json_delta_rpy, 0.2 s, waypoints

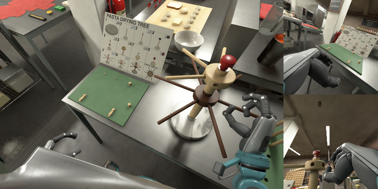R 391 -178 310, 90 43 -11, 32 -45 83, 14, tips 17 27 106, 17 67 108, 6 44 74. L 202 324 61, 60 -62 -50, -71 -70 1, 54, tips 15 -12 124, 21 -81 125, 4 -81 125. Base. Camera 113 19 634, 56 16 -81, 27 -96 0

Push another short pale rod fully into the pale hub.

{"right": {"position": {"x": -18.9, "y": -36.6, "z": -24.2}, "rotation": {"roll": 9.6, "pitch": 0.4, "yaw": -2.7}, "grip": 0.15, "thumb": {"thumb_x": 0.1, "thumb_y": -0.1, "thumb_z": 0.7}, "index": {"index_x": -0.3, "index_y": -0.7, "index_z": -0.1}, "middle": {"middle_x": 0.0, "middle_y": 0.1, "middle_z": -0.5}}, "left": {"position": {"x": 0.0, "y": 0.0, "z": -0.1}, "thumb": {"thumb_x": 0.3, "thumb_y": -0.3, "thumb_z": 0.0}, "middle": {"middle_x": 0.1, "middle_y": -0.3, "middle_z": 0.0}}}
